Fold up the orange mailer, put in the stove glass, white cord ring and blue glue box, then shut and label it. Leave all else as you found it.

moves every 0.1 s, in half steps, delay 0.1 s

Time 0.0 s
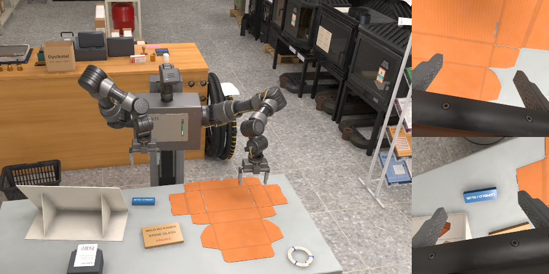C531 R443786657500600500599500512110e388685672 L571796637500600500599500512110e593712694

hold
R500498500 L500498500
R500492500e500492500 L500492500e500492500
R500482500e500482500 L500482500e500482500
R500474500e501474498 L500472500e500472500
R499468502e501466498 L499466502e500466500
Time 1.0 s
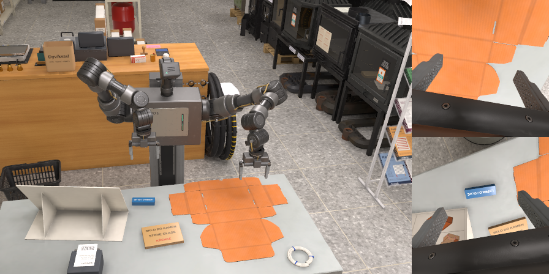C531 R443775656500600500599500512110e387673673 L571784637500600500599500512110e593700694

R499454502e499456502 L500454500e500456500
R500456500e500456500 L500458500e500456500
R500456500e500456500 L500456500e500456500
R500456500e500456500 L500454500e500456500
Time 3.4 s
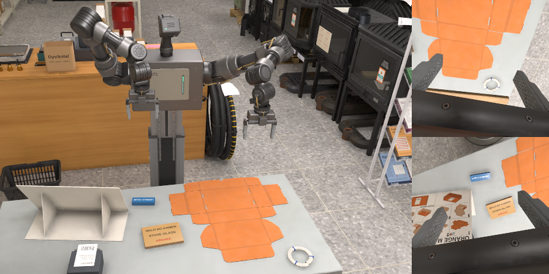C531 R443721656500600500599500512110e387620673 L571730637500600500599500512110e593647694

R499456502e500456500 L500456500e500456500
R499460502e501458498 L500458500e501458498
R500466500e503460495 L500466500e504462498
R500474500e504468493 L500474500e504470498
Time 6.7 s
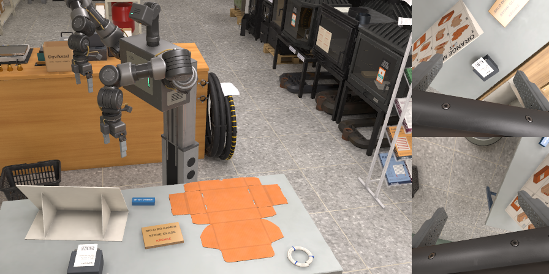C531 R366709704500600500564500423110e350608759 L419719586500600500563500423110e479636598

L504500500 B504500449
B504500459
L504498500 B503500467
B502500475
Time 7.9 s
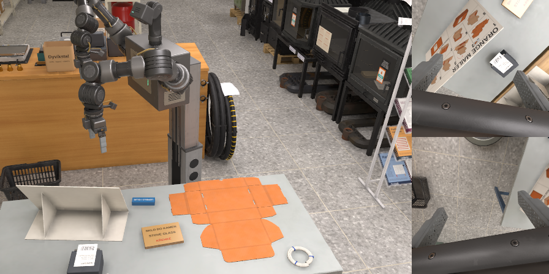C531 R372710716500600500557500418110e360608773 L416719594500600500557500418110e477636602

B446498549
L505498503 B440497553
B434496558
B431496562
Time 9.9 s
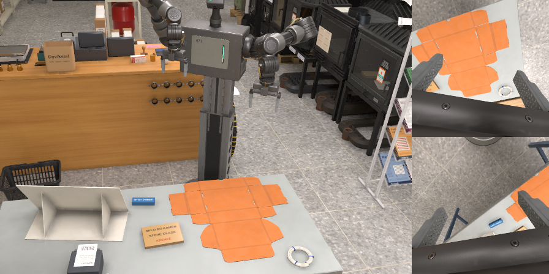C531 R471709750500600500595500470110e427608786 L579719680500600500595500470110e623636721

L500502493 B531501540
R504502489 B543502556
B553503566
L508508491 B560504574
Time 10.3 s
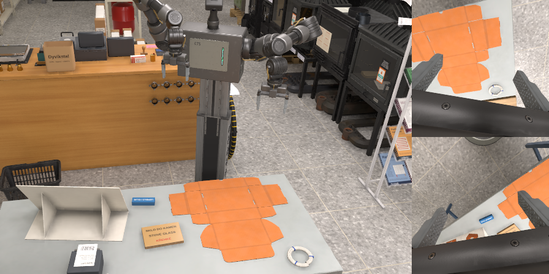C531 R478709727500600500598500483110e429608757 L594718672500600500598500482110e632636719

L505504496 B564505577
B566505578
B564505575
B558504568
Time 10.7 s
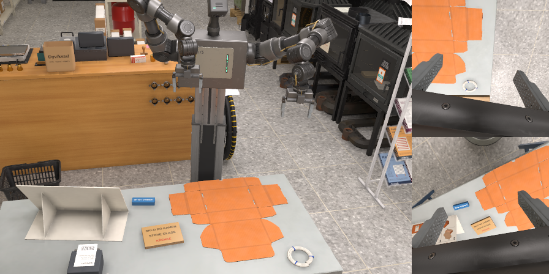C531 R495710692500600500600500504110e441608712 L621719663500600500600500504110e648636718

B550503559
B539502545
B526502531
L494494510 B514501516
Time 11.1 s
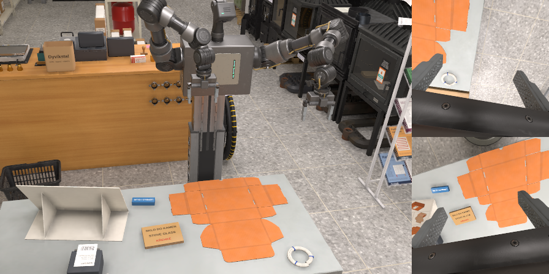C531 R512710672500600501598500518110e454608684 L641720661500600500598500518110e658636720

R491496511 L491494507
hold
hold
L498500499
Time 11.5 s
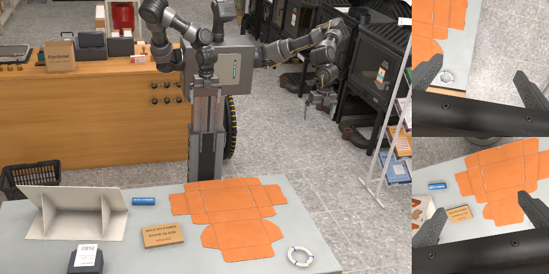C531 R511709673500600500598500519110e455608683 L640719662500600500598500519110e658636719

hold
hold
hold
hold
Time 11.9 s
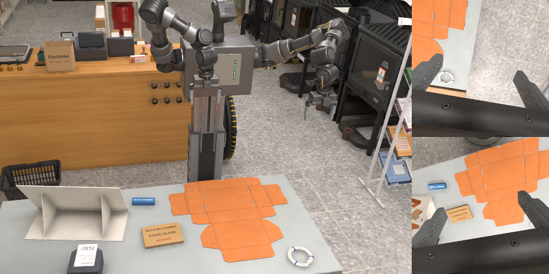C531 R512709672500600500598500518110e455608683 L640719661500600500598500518110e658636719

hold
hold
B500500500
L505502499
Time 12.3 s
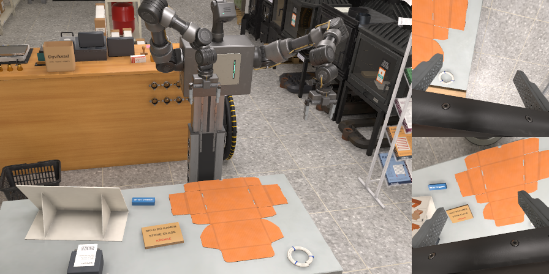C531 R511709672500600500598500518110e455608683 L640719662500600500598500518110e658636719

L511504502497502501500
L517504503496504502500
L524506507492506505500e520506526
L533510508490508505500e525506536
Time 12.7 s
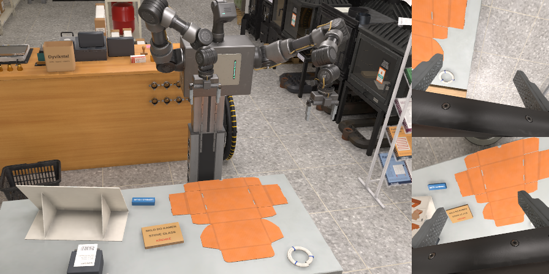C531 R511709672500600500598500518110e455608683 L643720662498600497599502516110e661637722

L538516511488510504500e530510544
L544520512487510506500e533516550
L546524513483512509500e538522558
L549528516480514509500e541530567
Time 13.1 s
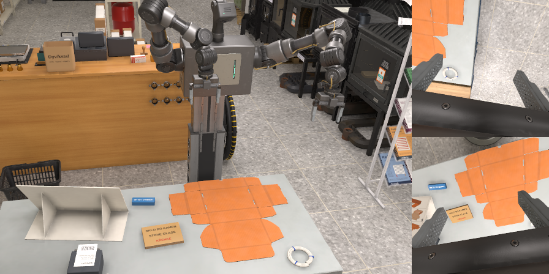C531 R511709672500600500598500518110e455608683 L652724664493599488599508508110e667640732

L547534519479516508500e542538570
L543542521476516509500e543546575
L534546521473518510500e543554580
L528552519468518511500e541568583
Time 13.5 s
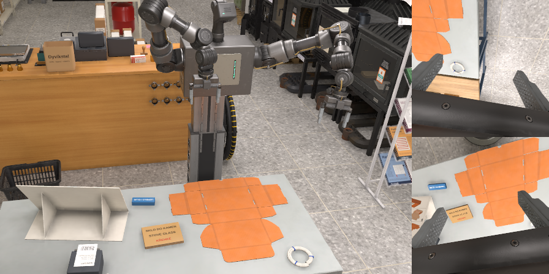C531 R511709672500600500598500519110e455608683 L660732668484595473599515494110e676649747

L520556517465516512500e536574587
L510560518465512512500e533590585
L500562516467508513500e527600579
L490566513469504516500e519612572
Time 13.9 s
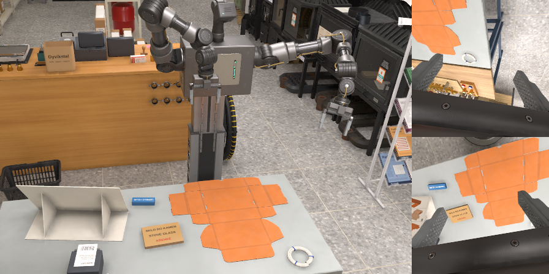C531 R511709672500600500598500519110e455608683 L663744671473585454596520481110e683666764

L478576510474500520500e513624564
L464586509483496520500e505630550
Re499500502 L449594507492496521500e496630526
L431598503499500521500e490626505
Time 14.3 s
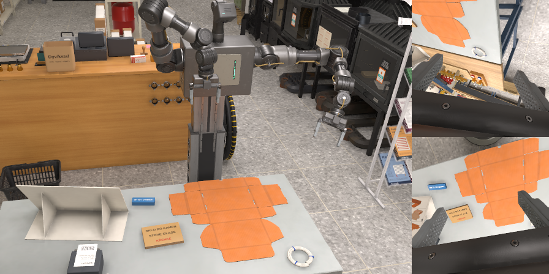C531 R511709672500600500598500519110e454609684 L657761674463573443593531479110e684691773

L408596494503508518500e485620479
L388596493506514518500e479614462
L368586486507522516500e473608444
L353574481508528514500e468598425
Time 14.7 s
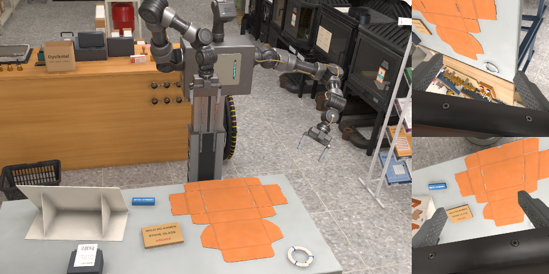C531 R511709672500600500598500518110e455608684 L634780672448569450586543472110e680715766

L340560478507534509500e464586408
L333548479504540505500e459572394
L334534481502546501500e454556383
L339522485499550497500e450538374
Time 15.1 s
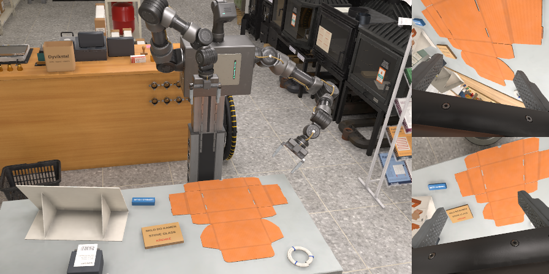C531 R511709672500600500598500518110e455608684 L601791668434568468573548451110e671731746

L346514491496552491500e446522369
L366510498495552485500e444506373
L380508505494554482500e439490372
L402506508492554479500e437474376
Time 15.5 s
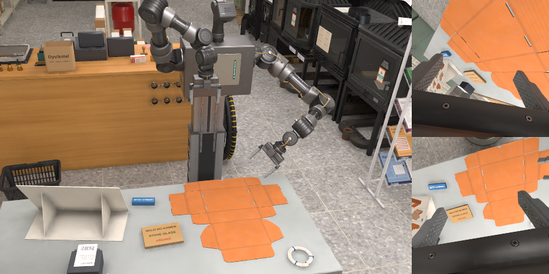C531 R511709672500600500598500518110e455608684 L573794667432573491553541426110e660733719

L422504509489552475500e436462382
L443504505488550469500e436452389
L461504502486548468500e435444398
L480504498487546467500e437438411
